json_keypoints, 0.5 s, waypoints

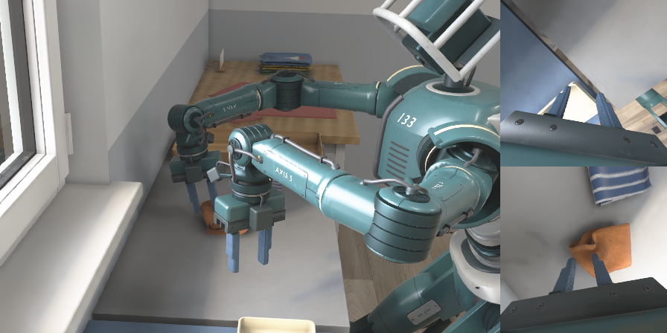R 518 -97 806, -21 0 -98, -98 4 21, 31. L 401 282 884, 0 0 -100, -83 -56 0, 48. Base. Camera 356 1307 1461, 4 -93 -37, -100 -6 3
{"right": {"points": [543.9, -97.6, 922.9, 543.5, -98.5, 800.2, 493.4, -96.3, 811.1]}, "left": {"points": [401.0, 282.2, 1004.4, 373.3, 263.3, 884.4, 429.3, 301.0, 884.5]}, "base": [0.0, 0.0, 0.000]}

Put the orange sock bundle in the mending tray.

{"right": {"points": [494.6, -95.1, 974.1, 532.2, -97.5, 856.0, 470.3, -94.9, 852.6]}, "left": {"points": [401.4, 282.4, 1004.1, 373.7, 263.6, 884.0, 429.7, 301.3, 884.1]}, "base": [0.0, 0.1, 0.000]}
